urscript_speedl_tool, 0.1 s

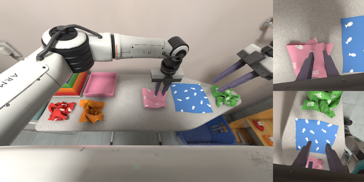R 382 333 267, -34 94 0, 0 0 -100, 45. L 131 427 288, 0 100 0, 100 0 0, 29. Base. Head 0 55. Camera 1342, 0 82 57, 100 0 0

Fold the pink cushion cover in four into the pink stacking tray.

speedl(in_tool([0.000, 0.000, 0.000, 0.00, 0.00, 0.00]), a=5) # right
rq_move(165) # right
speedl(in_tool([-0.034, -0.114, -0.034, -0.17, 0.04, 0.00]), a=5) # left
rq_move(168) # left
set_base([0.000, 0.000, 0.00])
set_head([0.00, 0.00])
